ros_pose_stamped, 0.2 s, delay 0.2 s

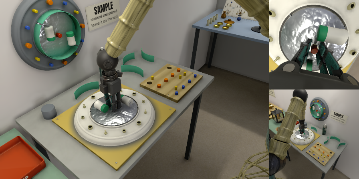R 761 -246 55, -2 0 -100, -76 65 2, 26. Base. Camera 577 494 691, 9 -80 -59, -100 -9 -3
pose: {position: {x: 0.7614, y: -0.2456, z: 0.0550}, orientation: {x: 0.419, y: -0.908, z: -0.006, w: 0.009}}
gripper: {position: 0.0262}
base: {forward: 0.0000, left: 0.0000, turn_left: 0.000}

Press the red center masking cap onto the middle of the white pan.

pose: {position: {x: 0.7631, y: -0.2453, z: 0.0608}, orientation: {x: 0.419, y: -0.908, z: -0.004, w: 0.005}}
gripper: {position: 0.0259}
base: {forward: 0.0000, left: 0.0000, turn_left: -0.001}
